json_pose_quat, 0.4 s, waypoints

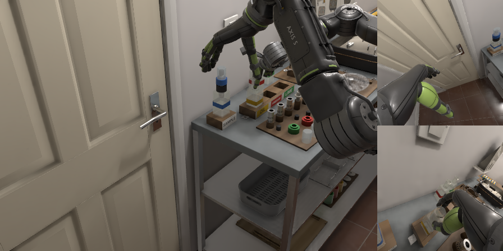R 614 -191 136, 26 -3 -96, 34 -93 12, 38, tips 15 20 124, 23 73 126, 6 73 125, -10 42 59, -22 41 53. L 463 339 442, 0 0 -100, -100 0 0, 96, tips 15 12 123, 21 -106 124, 4 -106 125, -13 -107 122, -28 -104 102. Base. Camera 104 1101 831, 45 -71 -54, -85 -52 -4
{"right": {"position": [0.614, -0.191, 0.136], "rotation": [0.039, 0.974, 0.182, 0.129], "gripper": 0.038, "thumb": [0.015, 0.020, 0.124], "index": [0.023, 0.073, 0.126], "middle": [0.006, 0.073, 0.125], "ring": [-0.010, 0.042, 0.059], "little": [-0.022, 0.041, 0.053]}, "left": {"position": [0.463, 0.339, 0.442], "rotation": [0.003, 0.707, -0.707, 0.000], "gripper": 0.096, "thumb": [0.015, 0.012, 0.123], "index": [0.021, -0.106, 0.124], "middle": [0.004, -0.106, 0.125], "ring": [-0.013, -0.107, 0.122], "little": [-0.028, -0.104, 0.102]}, "base": [0.000, 0.000, 0.000]}

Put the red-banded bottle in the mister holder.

{"right": {"position": [0.615, -0.197, 0.172], "rotation": [0.039, 0.974, 0.184, 0.127], "gripper": 0.042, "thumb": [0.015, 0.018, 0.124], "index": [0.024, 0.075, 0.126], "middle": [0.006, 0.076, 0.125], "ring": [-0.010, 0.041, 0.064], "little": [-0.021, 0.039, 0.058]}}
